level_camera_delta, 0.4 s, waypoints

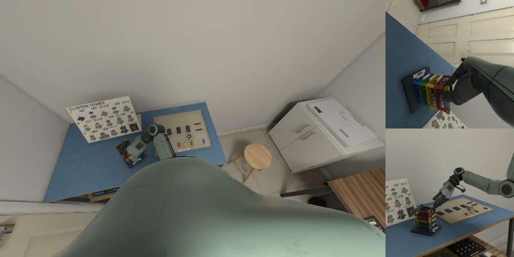R -391 785 331, -64 69 33, -46 0 -89, 6, tips 19 37 149, 21 71 152, 8 52 90, -14 48 80. Base. Camera 941, 0 85 53, 100 0 0

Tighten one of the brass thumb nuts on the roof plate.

R500501501501501500494t504534488i506470486m500499496r500500496 B500500500
